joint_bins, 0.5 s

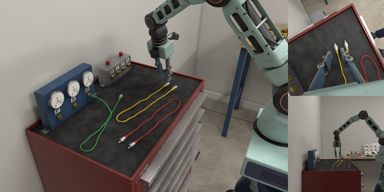R joints -9 37 -33 95 6 52 82, 518 -200 65, -6 -25 -97, -97 23 0, 32. Torso joints 426. Base. Camera 100 759 646, 40 -73 -55, -88 -48 0

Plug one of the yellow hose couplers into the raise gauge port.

135 140 133 131 133 113 124 52 128 128 128 128
